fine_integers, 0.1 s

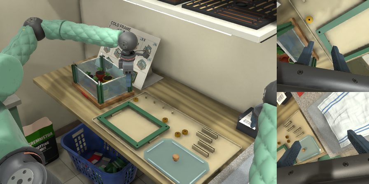R 679 -558 308, 31 14 -94, -27 -94 -23, 110. L 718 157 161, 0 0 -100, -65 -76 0, 42. Base. Camera -43 -835 920, 53 64 -55, 77 -64 0
67914,-55845,30792,-28805,4492,-4331,11000,71756,15714,16063,-29491,10796,51,4218,0,0,0

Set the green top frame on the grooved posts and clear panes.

67893,-55842,30802,-28803,4492,-4334,11000,71930,13611,15667,-28454,13281,59,4218,3,0,-1
